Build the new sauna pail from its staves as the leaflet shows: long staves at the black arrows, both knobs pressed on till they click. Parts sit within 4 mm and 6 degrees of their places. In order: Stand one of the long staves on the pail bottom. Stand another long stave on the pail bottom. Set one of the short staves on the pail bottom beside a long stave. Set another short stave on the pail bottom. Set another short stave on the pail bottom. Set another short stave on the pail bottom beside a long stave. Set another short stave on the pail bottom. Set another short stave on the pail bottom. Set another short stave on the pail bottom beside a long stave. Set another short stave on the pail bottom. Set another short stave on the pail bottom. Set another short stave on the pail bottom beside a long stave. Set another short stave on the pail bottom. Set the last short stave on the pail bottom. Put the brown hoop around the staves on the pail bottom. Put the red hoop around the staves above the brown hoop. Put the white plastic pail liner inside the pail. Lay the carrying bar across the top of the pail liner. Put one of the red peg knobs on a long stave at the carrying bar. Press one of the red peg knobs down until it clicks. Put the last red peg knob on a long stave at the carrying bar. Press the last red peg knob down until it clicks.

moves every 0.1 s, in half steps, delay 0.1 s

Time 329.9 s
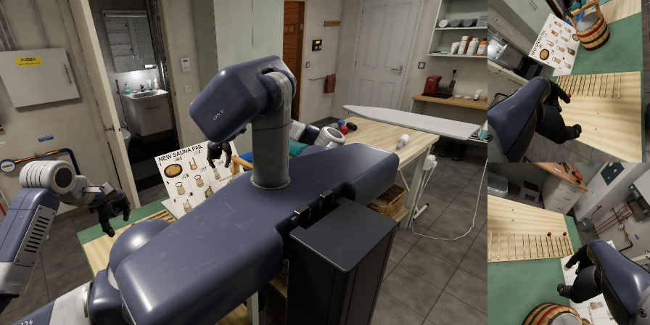C527 R473614473500600500400500497019t515523625i515571626m507543575r490540566l479539560e570593464 L413614391501600500479500402029t515484624i515423625m507456574r490460566l479461559e391606303

R501500498 B500496493
B500488479
B499478463
R513500506499502502500 B498470449
B498464439
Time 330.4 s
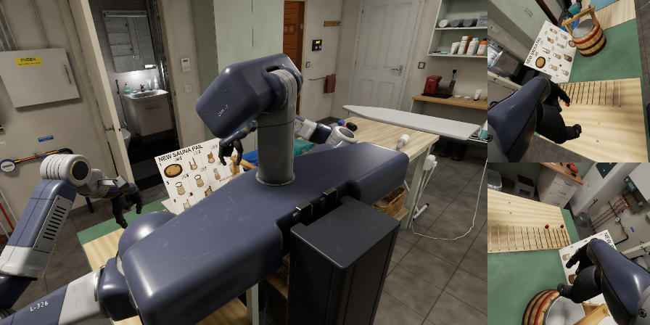C527 R488614480500600500400500506019t515523625i515571626m507543575r490540566l479539560e581593463 L421615402502600501471501404029t515484624i515423625m507456574r490460566l479461559e393606314

R511500502 B498462435
B498462436
B498466442
B498472452
B499481465
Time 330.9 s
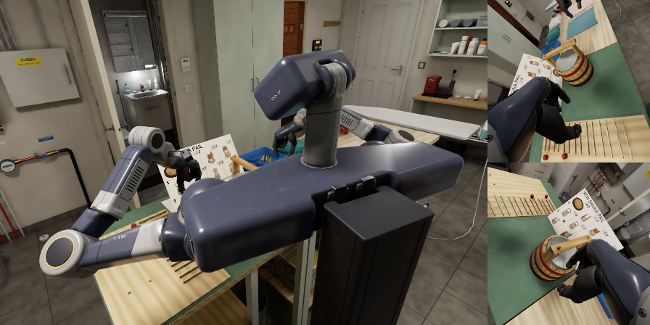C527 R540615494499600500404499530019t515523625i515571626m507543575r490540566l479539560e624593455 L456614434501600500449500414029t515484624i515423625m507456574r490460566l479461559e406606354

B500490482
hold
hold
hold
hold
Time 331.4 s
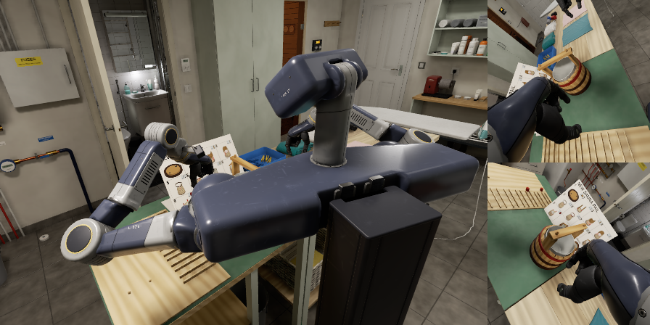C527 R548614494500600500406500534019t515523625i515571626m507543575r490540566l479539560e635593451 L462614439501600500445500416029t515484624i515423625m507456574r490460566l479461559e411606364

hold
L486500508500494500500t500495500i500504500
L459506516500486500500
L437526524500478500500i500505500
L424546530500474500500t500499500i500501500
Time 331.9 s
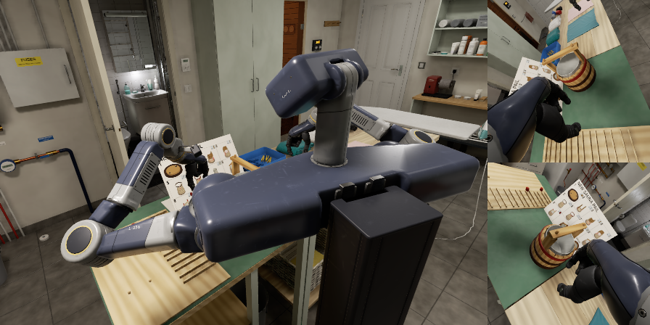C527 R549614495499600500406500534019t515523625i515571626m507543575r490540566l479539560e635593451 L459615441501600500450500413025t515481624i515425625m507456574r490460566l479461559e411607364

L419554531500474500500i500501500e506528480
L420556532502474501500t500498500i500502500e506524483
L422556533501472503500t500499500i500501500
L422556533501472503500m500500499r500500499l500500499
L422558533502472501500t500499500i500501500m499500500r499500500l500500501
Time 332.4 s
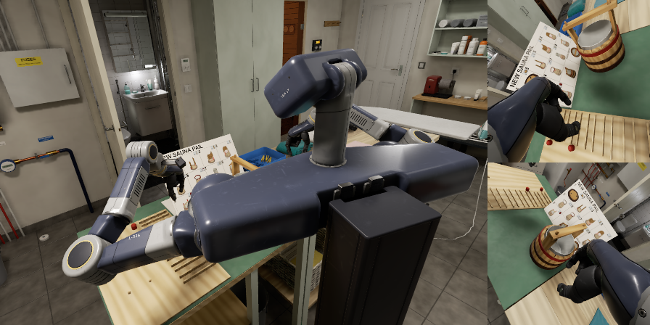C527 R549614494500600500406500534019t515523625i515571626m507543575r490540566l479539560e635593451 L436630451501600499473500404021t515478624i515428625m507456574r490460566l479461559e412614359

L420558532502472501500l500500499
L420556532501472503500m500500501r500500501l500500501e504514512
L422556533501472503500t500499500m500501500r500500499l500500499e504510517
L424556535502472501500m500500501r501500500l501500500e505514522
L424558535502474501500t500499500m500500499r500500499e505514527
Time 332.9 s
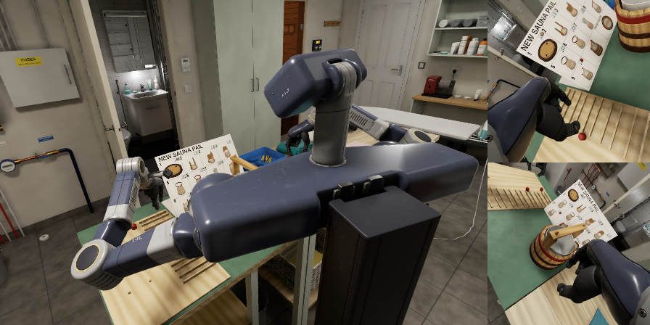C527 R549614494500600500406500534019t515523625i515571626m507543575r490540566l479539560e635593451 L412648462501600499502499400020t515477624i515429625m506457574r490460565l479461559e414620361

L421556535502474501500m500500501r500500501l500500501
L421556535501472503500
L421556535501472503500m500500501
L424556535502472501500
L426556534502474501500t500501500
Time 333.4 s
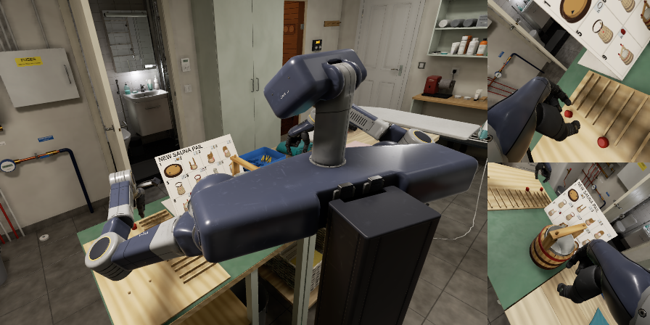C527 R549614495500600500406500534019t515523625i515571626m507543575r490540566l479539560e635593451 L389664472501600499528499404019t515477624i515429625m506457574r490460566l478461560e416623371

L433554531501476503500
L450550523501482503500
L469540516502488501500
L487522506
hold
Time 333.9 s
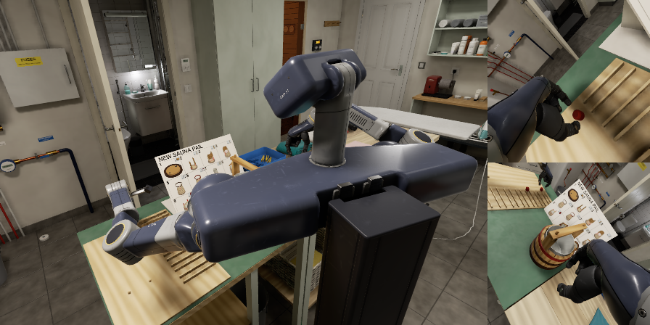C527 R548614495500600500406500534019t515523625i515571626m507543575r490540566l479539560e635593451 L375678478501600499543499410020t515478624i515429625m506457574r490460566l478461560e419624384

hold
L503496499502498501500
L502498501e498492503
hold
hold
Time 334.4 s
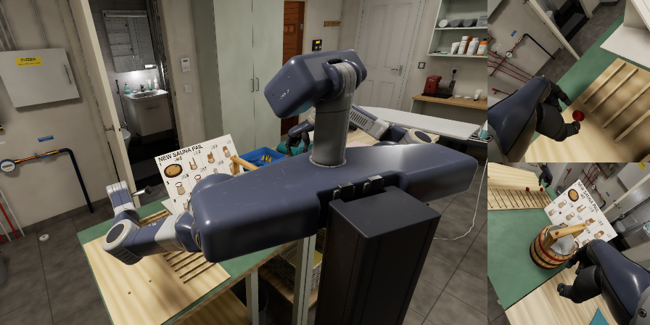C527 R549614494500600500406500534019t515523625i515571626m507543575r490540566l479539560e635593451 L375679478500600500545500410020t515478624i515429625m506457574r490460566l478461560e419624384

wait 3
L501498498
hold
hold
L498512499
L497528498500502500500
L498536499
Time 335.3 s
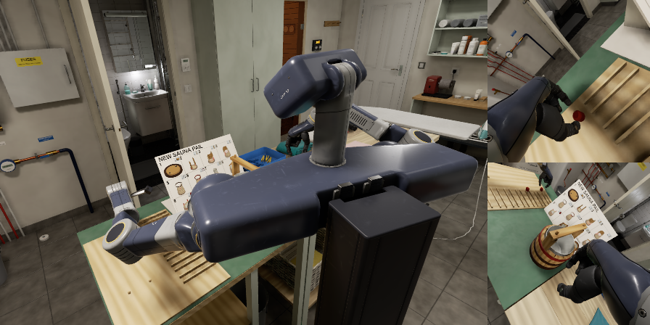C527 R549614494500600500406500534019t515523625i515571626m507543575r490540566l479539560e635593451 L374680478500600500545500411020t515478624i515429625m506457574r490460566l478461560e419624384

L501532498
L503518499
L502504497
hold
Lt500496500i500503500
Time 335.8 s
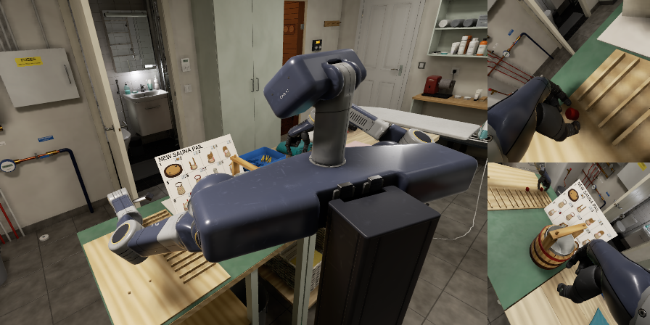C527 R549614495500600500406500534019t515523625i515571626m507543575r490540566l479539560e635593451 L374687479500600500544500410020t515478624i515429625m506457574r490460566l478461560e421626386

Lt500495500i500504500
Li500504500
Lt500496500i500504500
Lt500496500i500504500
Lt500496500i500504500
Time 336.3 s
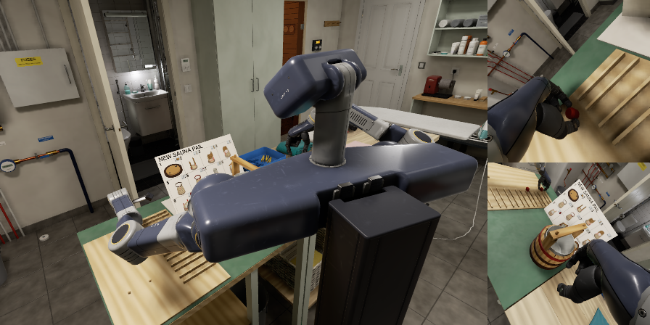C527 R549614495500600500406500534019t515523625i515571626m507543575r490540566l479539560e635593451 L374687479500600500544500410013t515473624i515433625m506457574r490460566l478461560e421626386

Lt500496500i500504500
Lt500496500i500504500
Lt500499500i500502500
Lt500497499i500503499m500500498r500500498l501500498
Lt500495499i501505499m500500497r500500497
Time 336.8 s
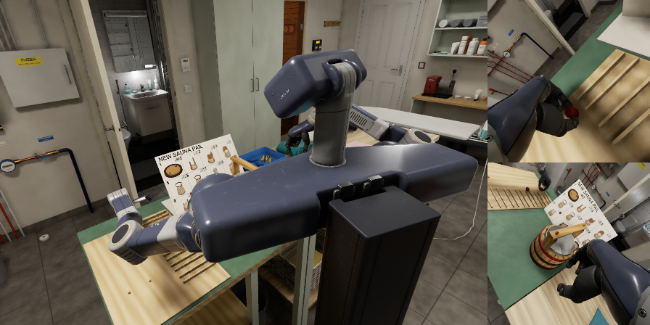C527 R549614494500600500406500534019t515523625i515571626m507543575r490540566l479539560e635593451 L374686479500600500544500410008t515469625i515436626m506457574r490460566l478461560e421626386

Lm500500497l501500497
Lm500500497r500499498
Lr500499498l500499498
Lm500500498
hold
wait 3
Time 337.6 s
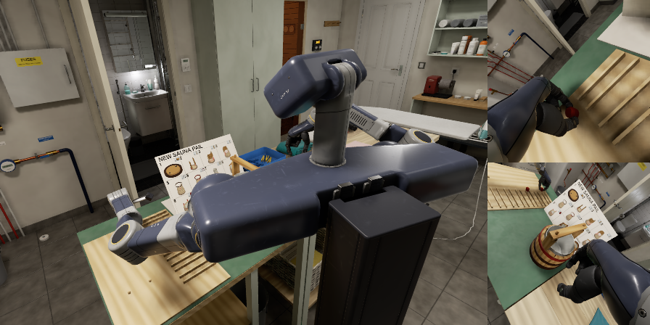C527 R549614495500600500406500534019t515523625i515571626m507543575r490540566l479539560e635593451 L374686479500600500544500410007t515469625i516437626m506456569r490459562l479460556e421626386

L501500498
hold
hold
L502480497
L509458496
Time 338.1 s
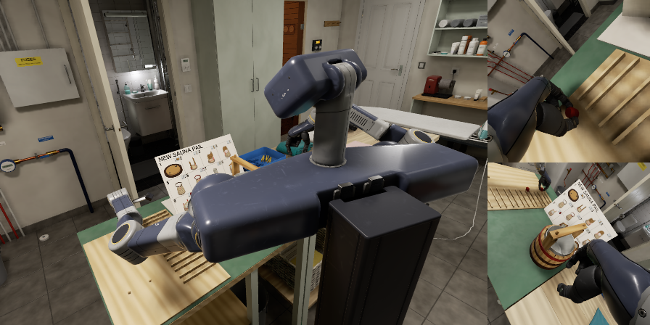C527 R549614494500600500406500534019t515523625i515571626m507543575r490540566l479539560e635593451 L374686479500600500544500410007t515469625i516437626m506456569r490459562l479460556e421626386

L533444504501504503500
L559440511502510501500
L579442514500514500500e491486487
L586446517500516500500e492484495
R501500498 L591448520500516500500e494486501
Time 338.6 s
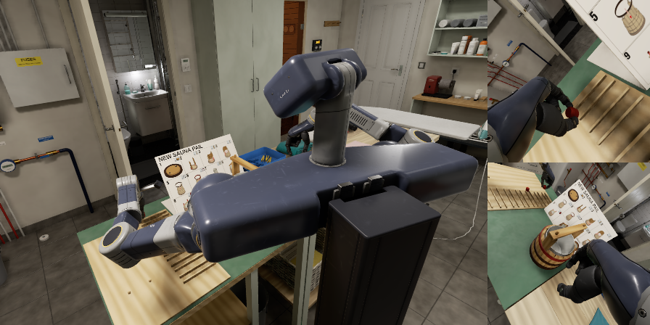C527 R549614494500600500406500534019t515523625i515571626m507543575r490540566l479539560e635593451 L385673481499600500538501407007t515469625i516437626m506456569r490459562l479460556e418624381

L591450520498516499500e496484510
L590450519498516499500
L590450519501516498500
L590448522501518498500
L589448523498518499500t502495499i500504499e504476535
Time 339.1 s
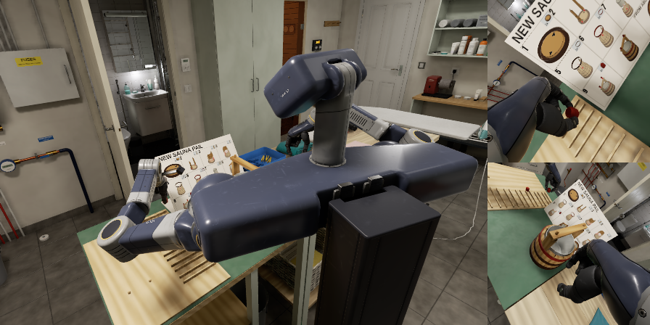C527 R548614495500600500406500534019t515523625i515571626m507543575r490540566l479539560e635593451 L411659486499600501523501403007t515469625i516437626m506456569r490459562l479460556e417620383

L590450526498516499500e505470541
L588450530500516500500e509470546
L585448535500516500500e516472553
L584448536501516498500e520470555
L581450540501518498500e525470558
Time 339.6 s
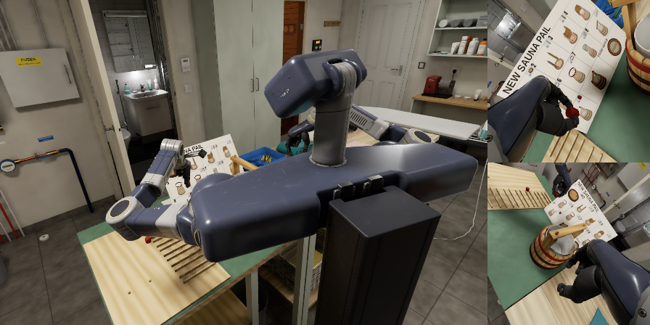C527 R549614495500600500406500534019t515523625i515571626m507543575r490540566l479539560e635593451 L435645495499600500507500400007t516469625i515437626m506456569r490459562l479460556e419613394

L579450543500518500500e531466563
L577448546500516500500e540466568
L576450548500516500500t499495499e545466564
L575452550501516498500e551462565
L575448550503516499500
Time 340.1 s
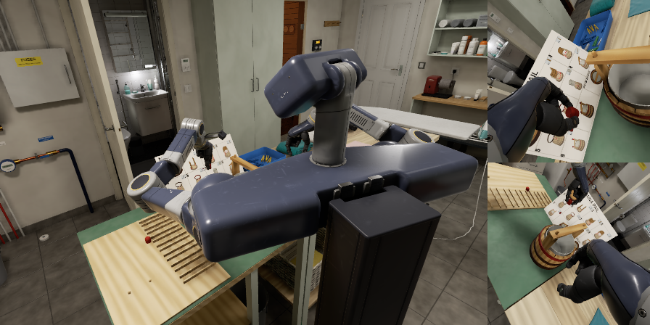C527 R549614495500600500406500534019t515523625i515571626m507543575r490540566l479539560e635593451 L459630509500600500489500401007t516469625i515437626m506456569r490459562l479460556e429603411

L575450550502516501500
L575452550500516500500
L574464552500516500500
L569480548502516501500
L549508531503510499500
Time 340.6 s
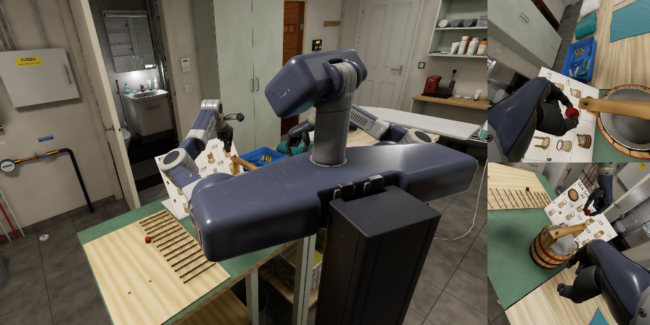C527 R549614495500600500406500534019t515523625i515571626m507543575r490540566l479539560e635593451 L480619524500600499474499404007t515469625i515437626m506456569r490459562l479460556e448593427

L525532513503504499500
L503526502
L497508498
hold
hold
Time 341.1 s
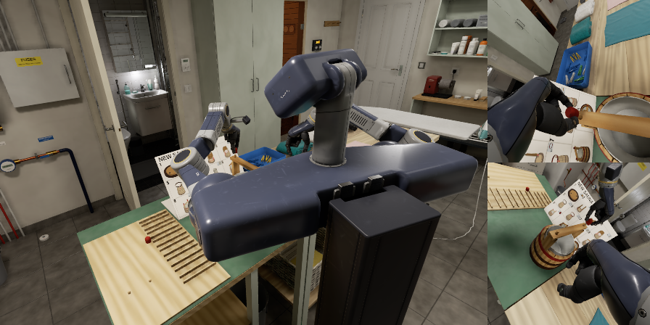C527 R549614495500600500406500534019t515523625i515571626m507543575r490540566l479539560e635593451 L485623528500600501470500404007t515468625i515437626m506456569r490459562l479460556e456594431

hold
hold
hold
L497498493
L497498493
